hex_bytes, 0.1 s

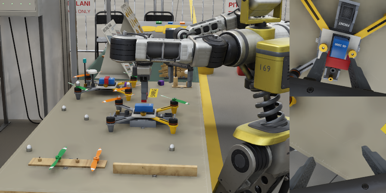R 156 525 2010, 0 100 1, -71 -1 70, 96. L 0 508 1752, 0 100 0, -8 0 -100, 43. Base. Camera 619, 0 28 96, 100 0 0

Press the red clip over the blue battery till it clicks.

80080080080080080020F800800800800800800B2D800800800
